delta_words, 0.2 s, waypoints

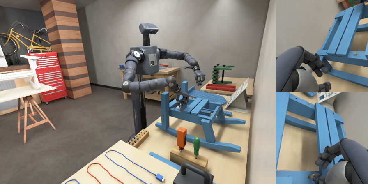R 293 415 931, 0 100 0, 92 0 38, 16, tips 15 31 124, 24 62 126, 6 63 125, -10 40 66, -22 39 59. L 547 353 1235, 1 99 -17, -9 17 98, 17, tips 15 -31 124, 24 -62 125, 6 -63 125, -10 -40 66, -21 -39 60. Base. Camera 664, -2 30 95, 100 7 0

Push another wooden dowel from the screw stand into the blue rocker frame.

R right 5 down 2 away 3 ccw 11 open 1t500501500i500500500m500500500r500500500l501500500 L away 1 tipaway 0 open 1t501500500i500500500m500500500r500500500l501500500 B500500500
